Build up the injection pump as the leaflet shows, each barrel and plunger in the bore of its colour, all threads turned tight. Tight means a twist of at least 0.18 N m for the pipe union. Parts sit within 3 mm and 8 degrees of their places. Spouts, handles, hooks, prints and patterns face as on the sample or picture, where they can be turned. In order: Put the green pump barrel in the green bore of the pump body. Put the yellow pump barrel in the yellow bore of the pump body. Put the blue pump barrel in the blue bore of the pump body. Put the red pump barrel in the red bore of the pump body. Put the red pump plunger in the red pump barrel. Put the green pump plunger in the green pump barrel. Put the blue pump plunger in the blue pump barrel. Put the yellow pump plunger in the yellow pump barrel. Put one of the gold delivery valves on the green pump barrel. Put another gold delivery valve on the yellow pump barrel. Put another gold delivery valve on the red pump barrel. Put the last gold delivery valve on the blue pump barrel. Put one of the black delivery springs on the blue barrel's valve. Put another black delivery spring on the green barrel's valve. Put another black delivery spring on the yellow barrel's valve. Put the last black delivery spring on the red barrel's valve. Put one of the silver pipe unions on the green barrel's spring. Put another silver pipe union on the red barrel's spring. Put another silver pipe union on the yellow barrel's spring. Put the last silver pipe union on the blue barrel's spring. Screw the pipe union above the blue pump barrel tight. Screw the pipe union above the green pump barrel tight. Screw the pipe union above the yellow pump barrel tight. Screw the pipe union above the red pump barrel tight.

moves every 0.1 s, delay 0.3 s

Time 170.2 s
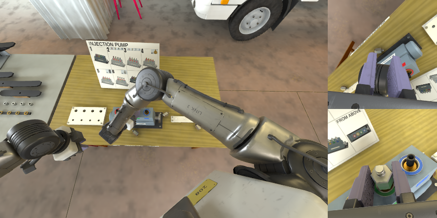C568 R459654308550538578584500446030e490582300 L417622257500600500445500583020e373556191

hold
R501502501500500500510
R501502501500500500509
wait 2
R501502501
hold
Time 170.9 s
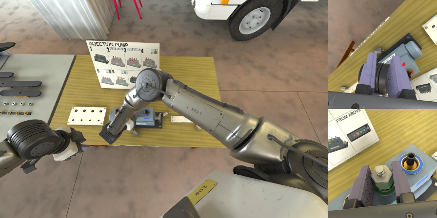C568 R459654308550538578584500446029e490583300 L417622257500600500445500583020e373556191

hold
hold
R496488493500500500506
R492478486500499500500
R491483483498492501500
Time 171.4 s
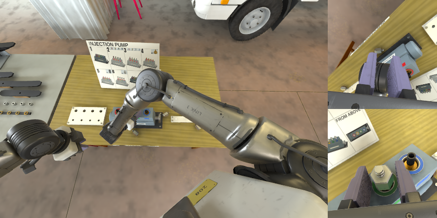C568 R459655308550538578584500446038e490583300 L417622257500600500445500583020e373556191

R494498483496485502500
R498508484495481502500
R498511485495481502500
R498513486494481502500
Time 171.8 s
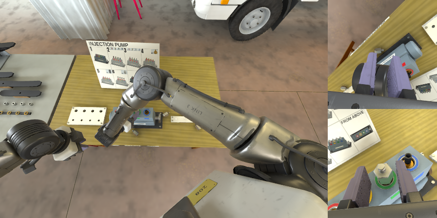C568 R457649303547539580586500449044e489579299 L417622257500600500445500583020e374556191

R498514486494481502500
R498516487494481501500
R498516487494480500500e503504504
R498517488494480500500e507509508
